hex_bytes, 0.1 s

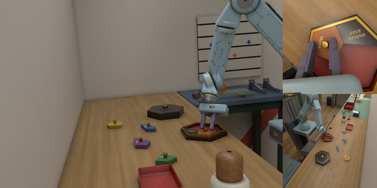R 209 359 1072, -32 77 -55, -86 0 50, 24. Camera 404, -1 20 98, 100 7 0

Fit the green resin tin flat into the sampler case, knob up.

8C48247FB7AA7FE86EA92
